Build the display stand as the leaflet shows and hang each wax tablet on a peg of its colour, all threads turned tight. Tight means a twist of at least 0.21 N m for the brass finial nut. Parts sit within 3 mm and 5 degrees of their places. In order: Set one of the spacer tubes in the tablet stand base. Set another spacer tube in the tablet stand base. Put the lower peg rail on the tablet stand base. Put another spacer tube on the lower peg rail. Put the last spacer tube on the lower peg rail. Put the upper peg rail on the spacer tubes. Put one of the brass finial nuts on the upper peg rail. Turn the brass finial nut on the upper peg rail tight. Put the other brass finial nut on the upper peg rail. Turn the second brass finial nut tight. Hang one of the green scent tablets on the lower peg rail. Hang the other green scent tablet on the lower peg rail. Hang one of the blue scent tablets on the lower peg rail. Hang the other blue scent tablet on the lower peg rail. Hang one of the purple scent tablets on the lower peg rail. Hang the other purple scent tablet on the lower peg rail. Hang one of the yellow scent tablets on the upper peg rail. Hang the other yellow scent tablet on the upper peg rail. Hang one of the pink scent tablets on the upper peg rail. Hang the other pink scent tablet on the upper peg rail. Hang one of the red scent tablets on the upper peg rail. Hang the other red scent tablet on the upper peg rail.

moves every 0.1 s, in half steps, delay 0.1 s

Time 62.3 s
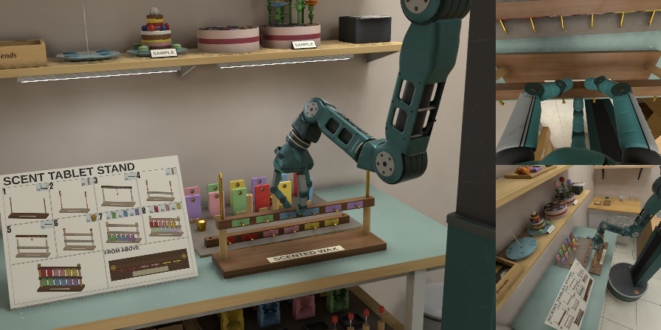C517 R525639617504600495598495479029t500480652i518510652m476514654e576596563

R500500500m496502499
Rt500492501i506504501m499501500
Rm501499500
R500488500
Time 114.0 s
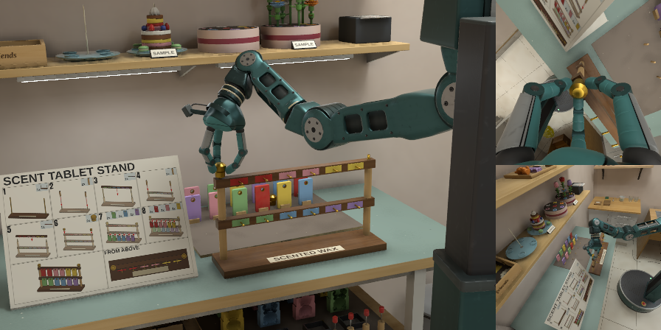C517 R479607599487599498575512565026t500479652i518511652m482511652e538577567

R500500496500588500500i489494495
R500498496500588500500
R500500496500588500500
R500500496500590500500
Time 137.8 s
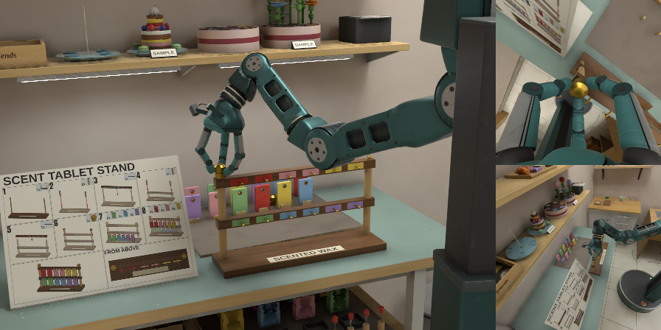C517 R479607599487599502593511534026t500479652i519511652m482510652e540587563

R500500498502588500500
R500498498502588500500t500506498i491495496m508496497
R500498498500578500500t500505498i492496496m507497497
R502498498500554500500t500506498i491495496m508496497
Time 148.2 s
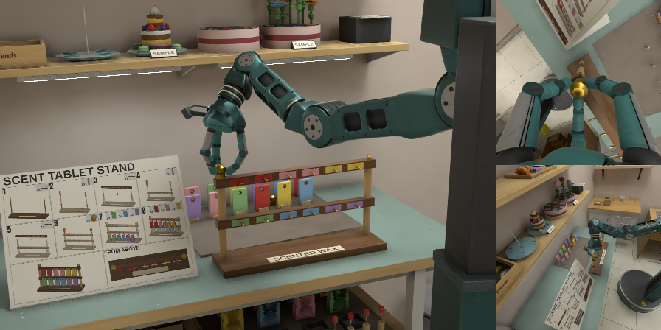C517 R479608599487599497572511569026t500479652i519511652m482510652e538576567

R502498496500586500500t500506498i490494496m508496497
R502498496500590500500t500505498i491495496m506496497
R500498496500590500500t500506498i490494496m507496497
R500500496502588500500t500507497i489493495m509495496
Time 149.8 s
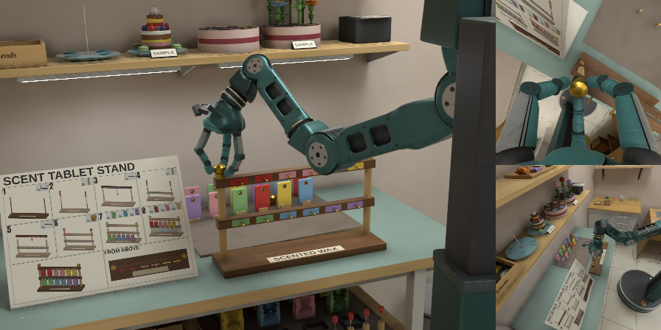C517 R479608599487599502591511541032t500476652i521512653m480512652e540589562

R500500504500420500500m499500500
R500500502498434500500t500505500i495497499m503498500
R500500500498454500500
R500500500t500505500i495497500
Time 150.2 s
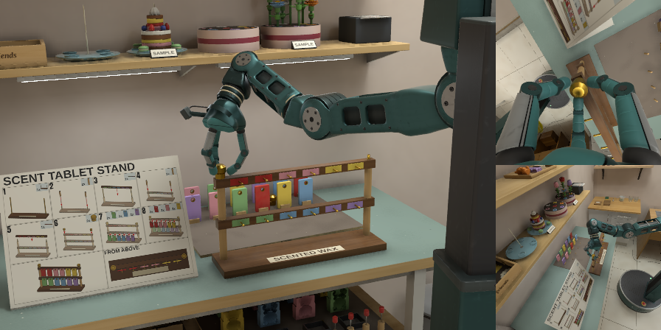C517 R480607599488599494556512582029t500478652i520512653m480511652e538572568

R500500498500506500500t500501499i499499499m500500501
R500500498502534500500t500504498i494497497m504498498
R500502498500560500500t500507497i490494495m509495496
R500500498500576500500t500509496i488493494m511494494
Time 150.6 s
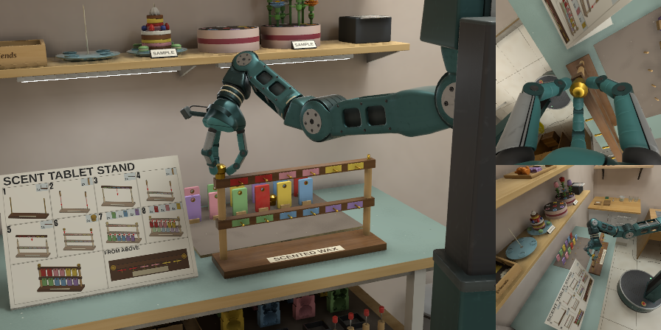C517 R479607599487599496566511575027t500479652i519511653m481511652e538573568

R502500498500582500500t500507497i490494495m509495496
R502500498500586500500t500505498i492495497m506496497
R500500498500590500500t500506498
R500500498502590500500t500507497i491495496m508496496
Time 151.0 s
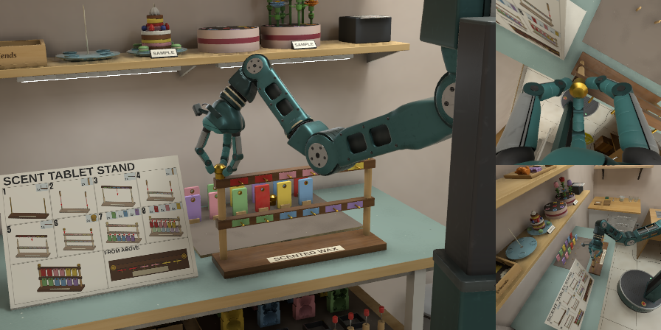C517 R479608599488599504597511521026t500479652i519511652m482510652e540589562

R500500498502588500500t500506498i492495496m507496497
R500500498500582500500t500507497i491495495m508496496
R502498498500560500500t500508497i490494495m509495496
R502498498500534500500i489494495
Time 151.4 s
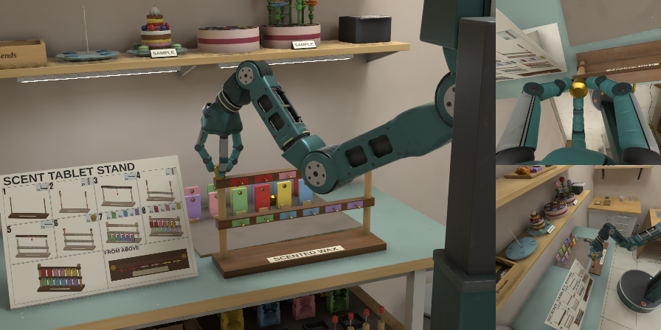C517 R479608599492599511591512461026t500479652i519511652m482510652e537597554

R502498498500514500500
hold
hold
R502498498500488498500t500506498i493496497m506496497
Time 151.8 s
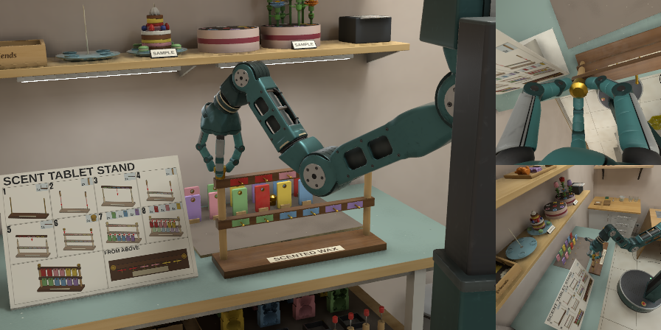C517 R479608599493599512587512452026t500479652i519511652m482510652e536597552

R502498498500472498500t500501499i498499499m501499499
R504498500500444500500t500499500i501500500m499500500
R504500500500420500500t500499500i501501500m499501500
R502500502500410500500t500499500i502501500m498501500
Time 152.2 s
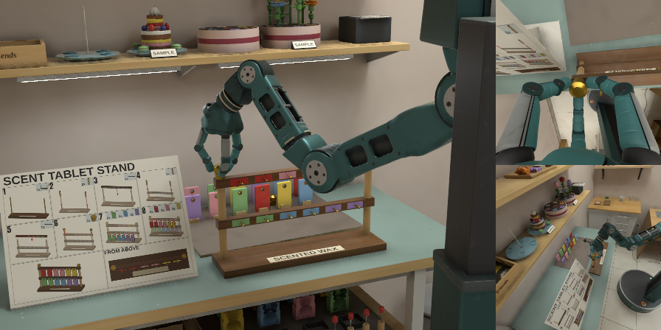C517 R479608599490599510597512480028t500477653i520511652m482511652e538596554

R502500502498410500500t500499500m498501500
R502498502498408500500
R500498502498410500500
R500498502498418502500t500499499
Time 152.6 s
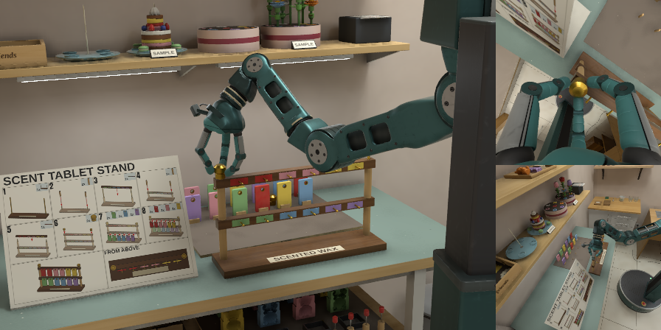C517 R480608599487599502591511539032t500476653i521512652m480512652e540588563

R500500504500426502500t500499500
R498500502500438500500t500505500i496498500m503498501
R498500500500454500500t500504500
R500500498500472500500t500509500i492495500m507496501
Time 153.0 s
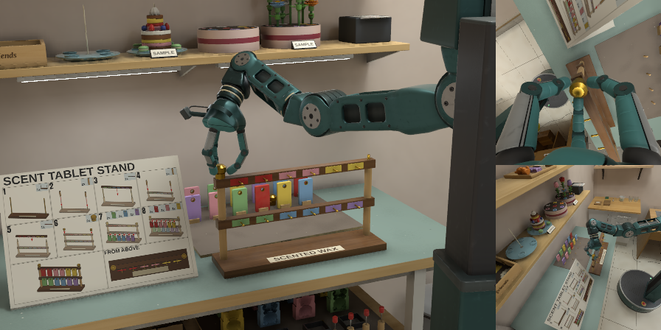C517 R479607599488599494553512584029t500478653i520512652m480511652e537570568

R502500498500488500500t500503498i496498498m504498498
Rt500511495i485491492m514492492
R500502500t500518490i475486484m523487484
R500500500500506500500t500517492i478487487m520489488
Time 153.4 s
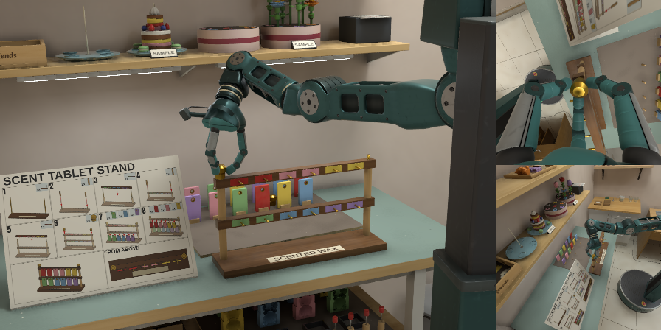C517 R479608599488599493545512588025t500480652i519511653m483510652e536563569

R500500500500518500500t500515493i479488488
R500500500500534500500t500516492i478487487m520489488
R500500500500554500500t500519490i475486484m523487485
R500500498500568500500t500522488i471483481m527485482
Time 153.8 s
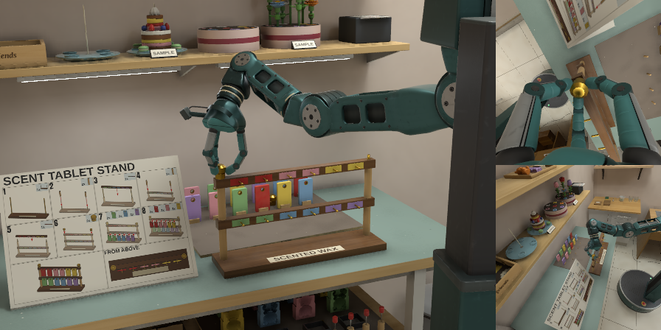C517 R479608599488599495561512579024t500481652i519511652m483510652e537571568

R500498498500578500500i472484481
R502498498500586500500m526485482
R502498498500592500500
R502498498500592500500
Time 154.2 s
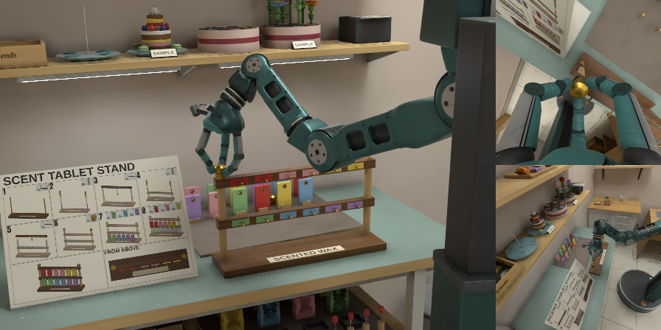C517 R479608599487599503595511531024t500481652i519511652m483510652e540588563

R502498498500594500500
R502498498502592500500
R502498498502574500500
R502498498500548500500
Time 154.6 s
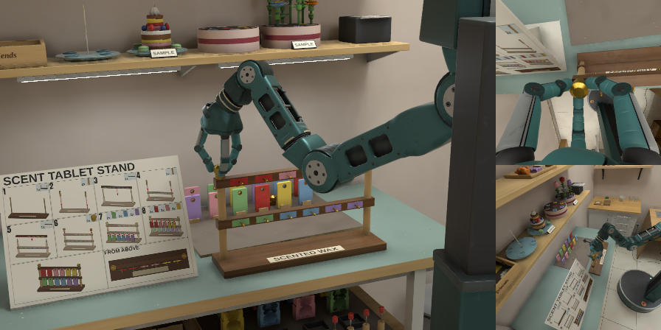C517 R479608599491599511593512466024t500480652i519511652m484509651e538596554

R504498500500526500500m525486484
R504498500
hold
hold
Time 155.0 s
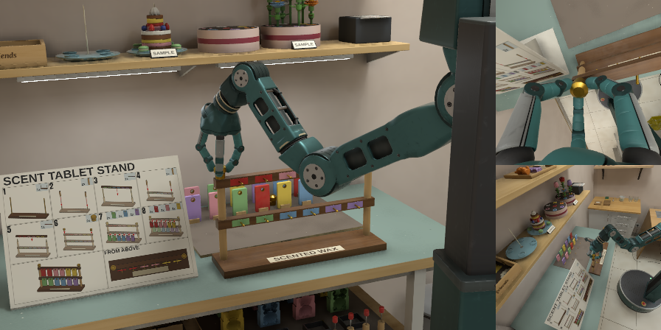C517 R479608599493599512587512452024t500480652i519511652m484509651e536597552

Rt500513494i482489490m516492492
Rt500502499i497498499m503498499
Rt500499500i501500500m499500500
Rt500499500i501501500m499501500
Rt500499500i501501500m499501500
Rt500499499i502501499m499501499
Ri501501500
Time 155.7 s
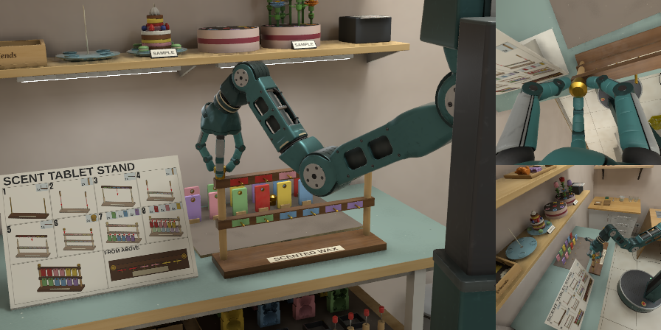C517 R479607599493599512587512452029t500477653i521512652m482511652e536597552

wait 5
R500500500t500501500
hold
hold
R500500502500488500500
R502500502500472500500
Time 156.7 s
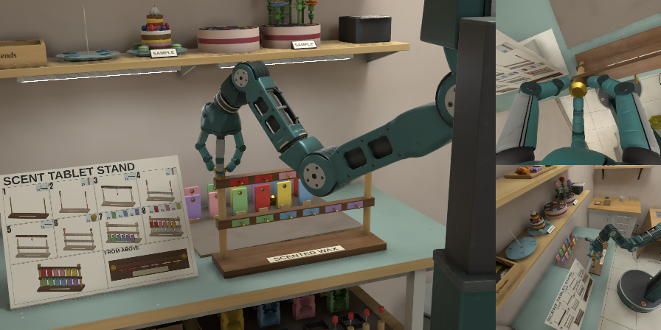C517 R479608599493599512587512451031t500476652i522513652m481511651e536597552

R502500502500446500500
R502500502500420500500
R502500502498410500500
R502500502498410500500
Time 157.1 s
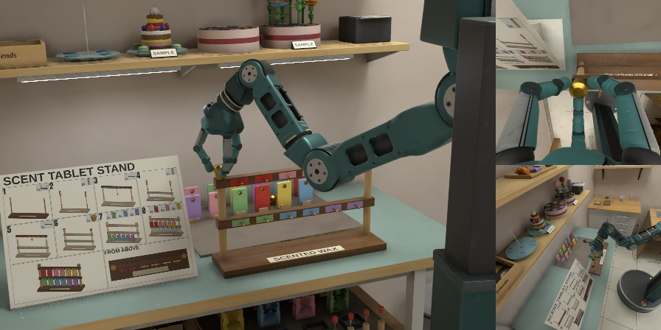C517 R479608599490599509599511489031t500477652i522513652m481511651e539595557

R502498502498410502500
R500498502498410502500
R500498502500416500500
R500500504500426500500
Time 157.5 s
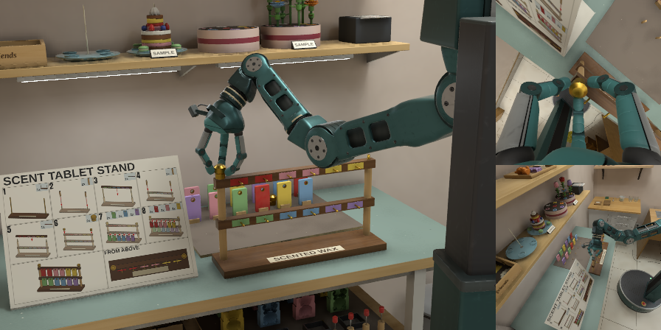C517 R479608599487599501588511546031t500477652i522513652m481511651e540584565

R500500502500438500500t500504501i496498500m501499502
R500500500500454500500m497502502
R500500500500472500500t500499500i492495500
R502500500500488500500t500504498i494497498m504498498
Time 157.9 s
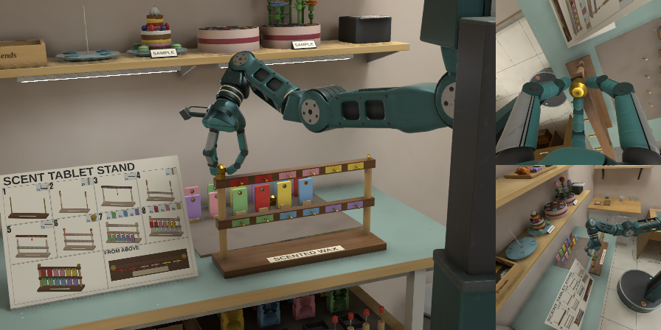C517 R479608599488599494550512586029t500478653i520511653m480511652e537566569

Rt500513494i486492492m516491493
Rt500521490i478487485m524486486
R500500500500506500500t500525486i472484480m527484482
R500500500500518500500t500521490i477486485m522487487
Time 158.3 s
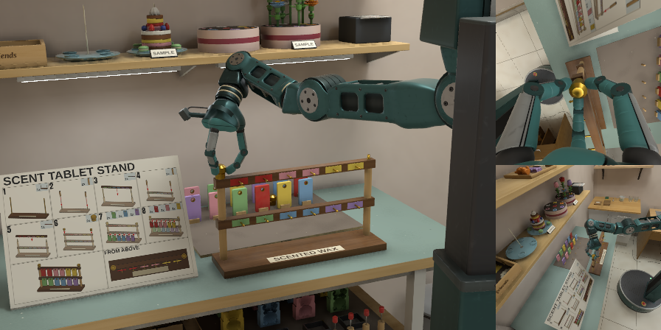C517 R479608600489599493546512588025t500479652i518510652m482510651e536562569

R502500500500534500500t500521489i475485484m523486486
R502500500500554500500t500524487i473484481m526485483
R502498498500568500500t500526486i470482478m529483480
R500500498500580500500i470482478m528483481
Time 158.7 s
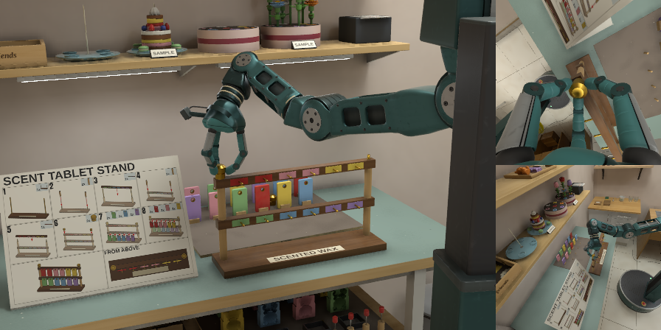C517 R479608599488599496565511575024t500480652i518510652m483510651e538575568

R502500500500588500500i469481478
R504500500500594502500t500523487i469481478
R502500500500596502500
R502500498500598500500
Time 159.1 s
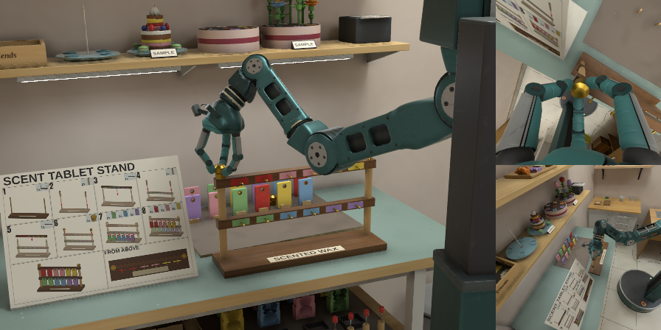C517 R479608599487599504596512524023t500482651i519511652m483510651e540591561

R504500498500596500500
R502500498502576500500i467480476m528485481
R504500498500550498500
R504500500500528500500
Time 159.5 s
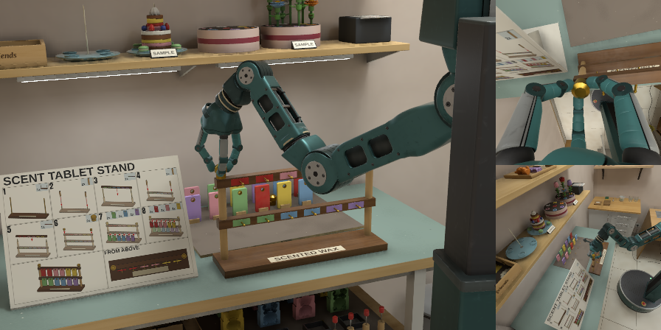C517 R479608599491599511592512462023t500483651i520512653m484509651e537597553

R504500500t500521488i467480476m528486482
Ri466480475m528486481
Rm528486481
Rt500518490i470482480m525488485
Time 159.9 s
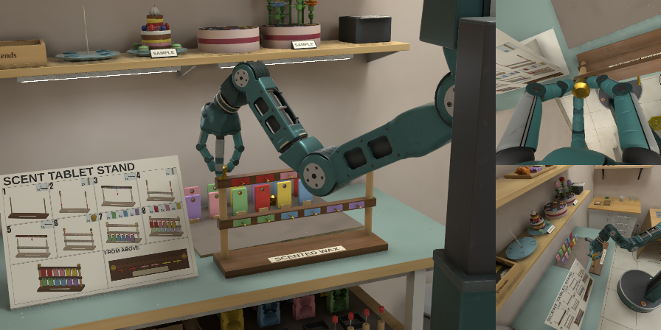C517 R479608599492599512587512452023t500484651i521512653m484509650e536597552

Rt500508497i486492494m511495495
Rt500499500i500500501m500500501
Rt500499500i501500500m499500500
R502500500500502498500t500498500i501501500m499501500
Rt500499499i501501499m498501499
Rt500496499i503502499m496502500
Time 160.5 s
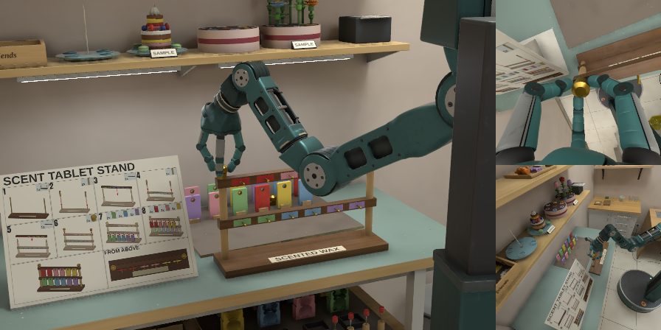C517 R479608599493599512587512452028t500481652i523513654m482510651e536597552

R502500500t500492500m494504501
Ri501501499
Rt500495501m497502501
Rt500498501
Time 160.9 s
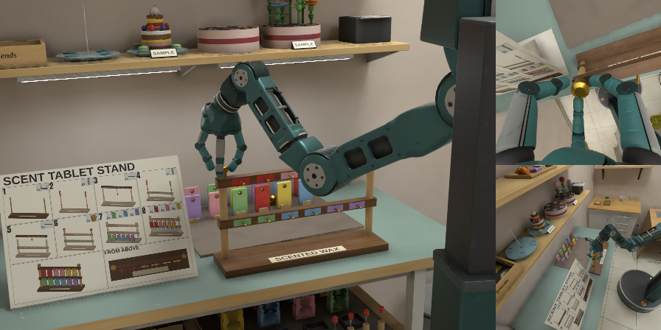C517 R479608599493599512587512451038t500474651i525515653m477513652e536597552

R500494500500490500500
R500488500500478500500
R500478502500460500500
R502470502500446500500
